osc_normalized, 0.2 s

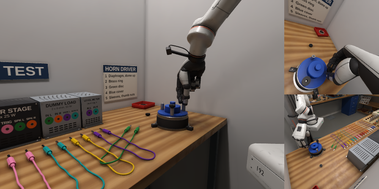R 260 -450 913, 0 1 -100, 1 -100 -1, 17, tips 21 47 176, 34 85 178, 9 84 178, -14 57 86, -30 57 78. Base. Camera 422 260 1038, 4 -99 -14, -100 -4 0

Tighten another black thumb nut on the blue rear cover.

[0.000, 0.000, 0.000, 0.001, 0.000, -0.124, 0.97, 0.000, 0.000, 0.000, 0.000, 0.000, 0.000, 0.000, 0.000, 0.000, 0.003, 0.001, -0.016, -0.001, 0.005, -0.014, 0.000, 0.000, 0.000]
